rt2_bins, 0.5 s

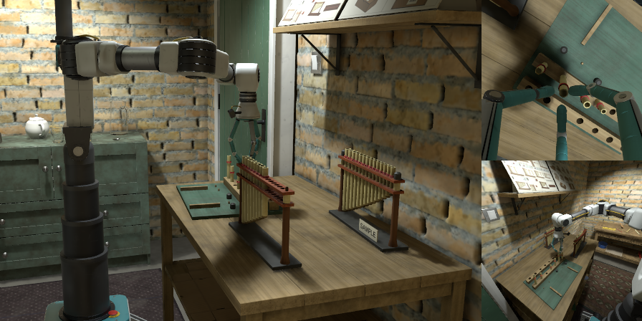R 556 -158 967, 0 0 -100, -6 100 0, 25, tips 0 -19 199, 16 9 200, -17 10 199. Base. Camera 66 -1854 1333, 26 94 -20, 96 -26 1

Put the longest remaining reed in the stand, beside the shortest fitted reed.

0 128 128 120 128 128 128 218 128 128 128 128 128 128 128 128 128 128 128 128
